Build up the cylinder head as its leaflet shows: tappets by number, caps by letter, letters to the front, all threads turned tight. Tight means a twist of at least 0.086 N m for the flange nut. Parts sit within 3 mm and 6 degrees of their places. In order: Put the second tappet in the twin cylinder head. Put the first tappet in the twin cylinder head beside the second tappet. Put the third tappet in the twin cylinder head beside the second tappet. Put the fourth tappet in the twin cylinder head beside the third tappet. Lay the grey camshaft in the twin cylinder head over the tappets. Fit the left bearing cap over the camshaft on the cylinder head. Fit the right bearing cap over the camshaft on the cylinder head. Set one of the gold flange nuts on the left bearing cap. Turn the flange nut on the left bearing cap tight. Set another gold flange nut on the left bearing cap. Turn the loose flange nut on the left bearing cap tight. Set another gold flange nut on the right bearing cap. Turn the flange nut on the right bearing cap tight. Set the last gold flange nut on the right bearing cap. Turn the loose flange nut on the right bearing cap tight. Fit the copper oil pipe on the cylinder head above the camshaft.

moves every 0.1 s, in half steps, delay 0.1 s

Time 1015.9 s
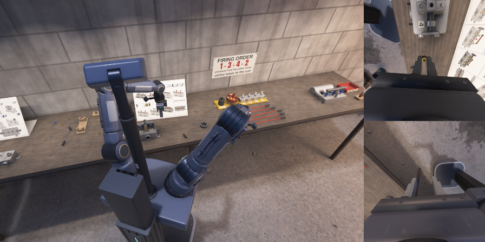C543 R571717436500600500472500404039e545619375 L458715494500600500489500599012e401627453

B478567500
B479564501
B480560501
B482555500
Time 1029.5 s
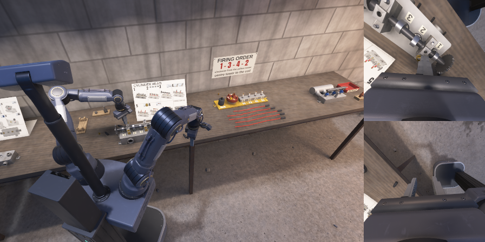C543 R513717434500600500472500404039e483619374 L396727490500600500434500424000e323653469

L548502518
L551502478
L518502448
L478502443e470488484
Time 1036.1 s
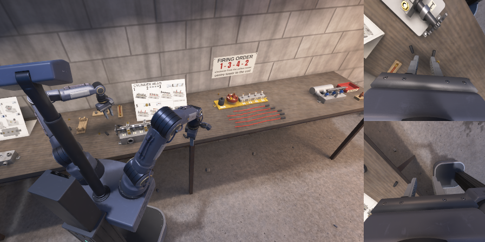C543 R513717435500600500472500404039e484618374 L366720500504600497443500418030e302649454

L403510517498430496500
L405510517500432496500
L405510517500432498500
L403510517500432498500e478494463
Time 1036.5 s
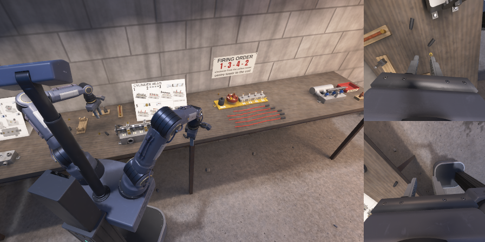C543 R513717435500600500472500404039e484618374 L345723505508600499490500400030e295646444

L405508517502432496500e480498467
L403510519502432496500
L405508519502434496500
L403510519502432496500
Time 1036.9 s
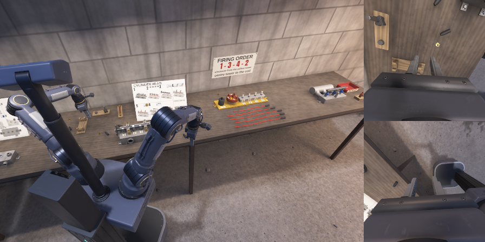C543 R513717435500600500472500404039e484618374 L325725509510599505540500409030e291644436

L401510517502432498500
L401510517502430498500e489508491
L403508519504432498500e489512495
L403510519504434498500e490512499
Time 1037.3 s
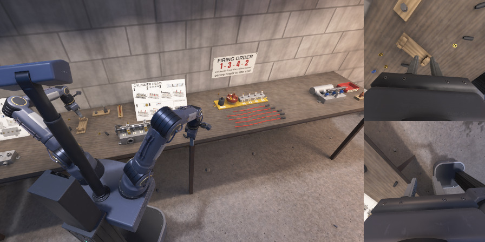C543 R513717435500600500472500404039e484618374 L304727514509599511580500440030e289645433

L403508519504432500500e491512505
L403508517504432500500
L399510516504430500500
L404510515504434500500
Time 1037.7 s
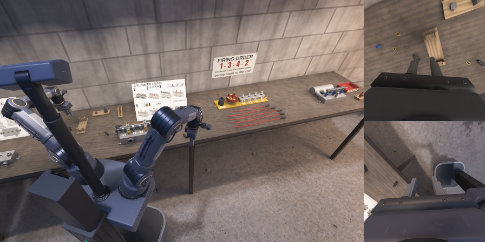C543 R513717435500600500472500404039e484618374 L283730518502599516599500487030e287648434

L408510515504436502500
L414518514504440502500
L426536512504448502500e489542525
L443554507504460502500
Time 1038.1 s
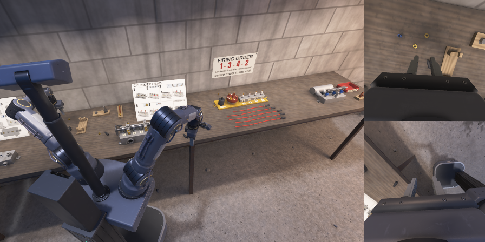C543 R513717435500600500472500404039e484618374 L263733522494598518594500534030e286653439

L465566504502476502500
L482564502502488502500
L496550500
L500532498
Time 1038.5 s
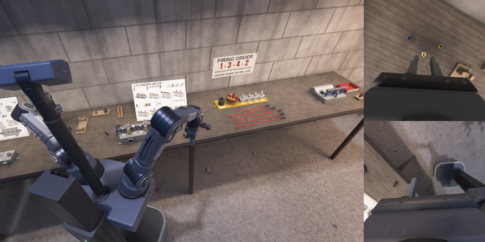C543 R513717435500600500472500404039e484618374 L254746524489598517585500552030e284662443

L502514498
hold
hold
hold
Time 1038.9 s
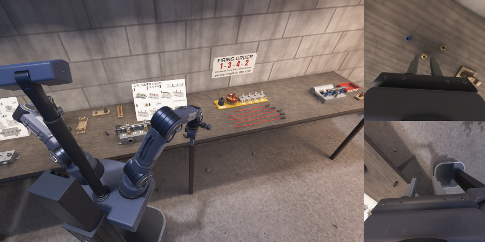C543 R513717435500600500472500404039e484618374 L254751524489598518585500553030e283664444

hold
hold
L502496496
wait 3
L500516500
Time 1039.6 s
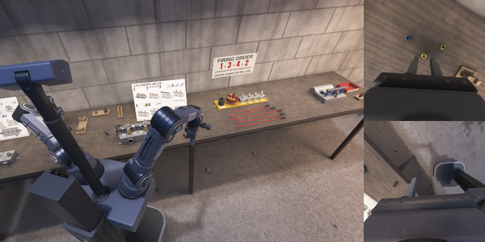C543 R513717435500600500472500404039e484618374 L254750524489598518585500553030e283664444

L500532500
L500538498
L500532498
L500518498
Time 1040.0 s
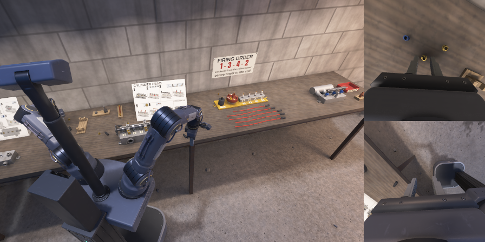C543 R513717435500600500472500404039e484618374 L254757524489598518585500553030e283667445

hold
hold
L500496498500498500470
hold
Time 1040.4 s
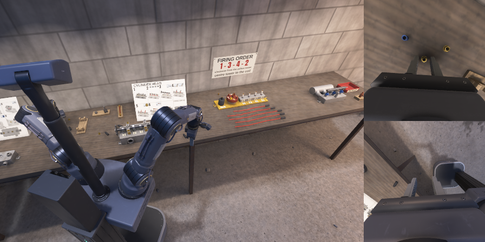C543 R513717435500600500472500404039e484618374 L254759524489598518585500553030e283668446

L500498498500500500500
hold
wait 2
L500496498
L502484498
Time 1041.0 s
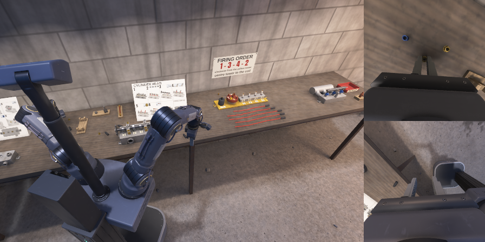C543 R513717435500600500472500404039e484618374 L254759524489598518585500553012e283669446

L502470498
L502462498
L500464498e499490492
L500476498e499494494
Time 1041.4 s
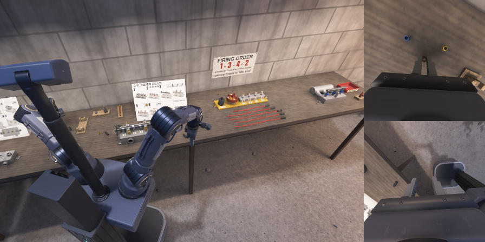C543 R513717435500600500472500404039e484618374 L254754524489598517585500553012e283666445

hold
hold
L502498498
L500494498
L500482498
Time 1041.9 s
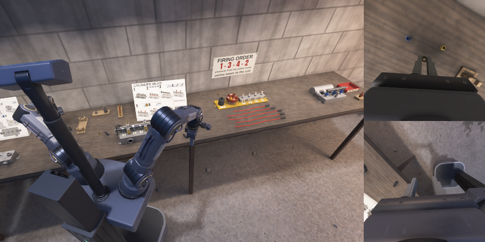C543 R513717435500600500472500404039e484618374 L254751524489598517585500553012e283665444

L502466498
L508438497
L519416492
L542416485500498500500
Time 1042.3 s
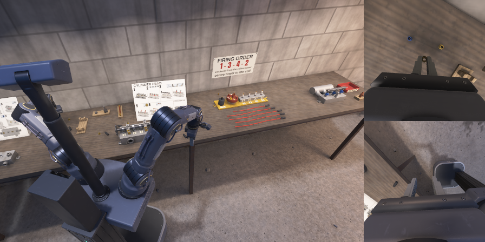C543 R513717435500600500472500404039e484618374 L254744524489598518585500553012e284661443

L569428478500496500500
L592454472500494500500e528436469
L606472468500494498500
L613482463498494498500
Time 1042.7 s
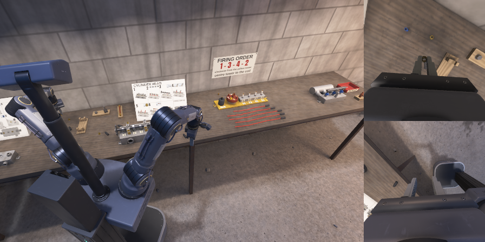C543 R513717435500600500472500404039e484618374 L268730520488598518583500555012e290646437

L619484464498494500500
L619486464500492500500
L621486464500492498500e538458484
L621484464500494498500e536466486
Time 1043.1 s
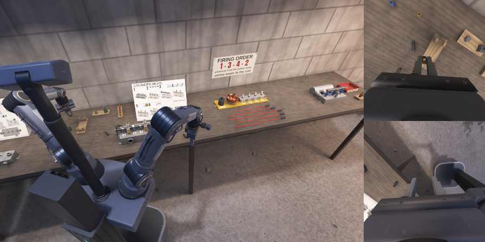C543 R513717435500600500472500404039e483618374 L292727512487598517580501559012e299634432

L619486464498494500500e535470492
L621484462500494500500e535474496
L621484464500492500500
L619486464500492498500
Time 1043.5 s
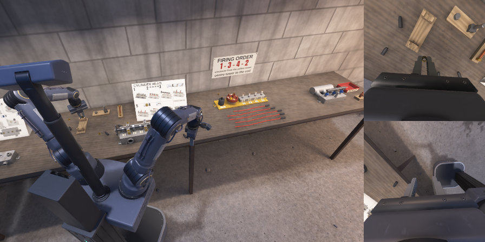C543 R513717435500600500472500404039e484618374 L318724504486598516578500563012e307627430

L621486464498494498500
L621486464498494498500
L621486464500492500500e523502529
L617486463500492500500e524508537
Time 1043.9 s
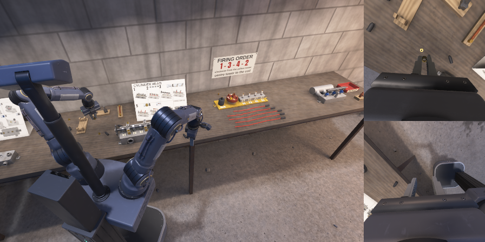C543 R513717435500600500472500404039e484618374 L344721497486598515574500567012e313624432

L619486464500494498500e531510546
L621486464500494498500e538510551
L619486464500492500500e548514556
L619486464500492500500e558516557
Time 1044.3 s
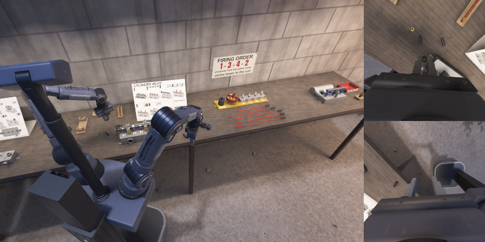C543 R513717435500600500472500404039e484618374 L369718489485598515571500571012e320626441

L615486465500494498500e564516552
L602490468500494498500e565514546
L579498475e558514537
L558520483500498500500
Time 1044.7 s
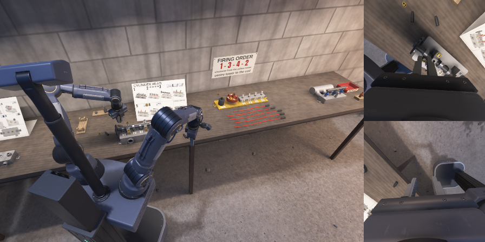C543 R513717435500600500472500404039e483618374 L393715481484598514567500574012e333629452

L538540488500498500500
L517542492
L505534495
L498518498
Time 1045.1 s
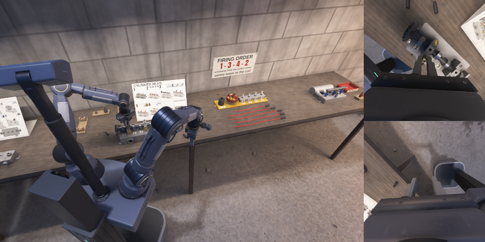C543 R513717435500600500472500404039e484618374 L403723479484598513566501575012e342633459

L498506500
hold
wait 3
L496500498
L496500500
